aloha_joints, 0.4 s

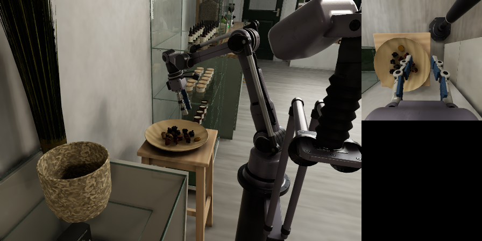R joints 36 28 113 -12 106 -35, 337 -299 977, -33 0 -94, 4 100 -1, 47. Camera 102 781 1464, 21 -87 -44, -97 -24 3
[0.623, 0.493, 1.980, -0.203, 1.845, -0.612, 0.44]

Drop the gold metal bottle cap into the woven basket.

[0.723, 0.709, 2.134, -0.274, 1.853, -0.712, 0.44]
